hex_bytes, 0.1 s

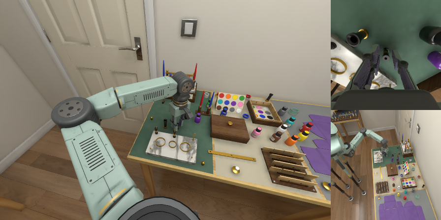R 63 513 444, 0 100 0, 85 0 53, 28. Base. Camera 547, 0 68 73, 100 0 0

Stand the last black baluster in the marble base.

805803817800800800C36800800800
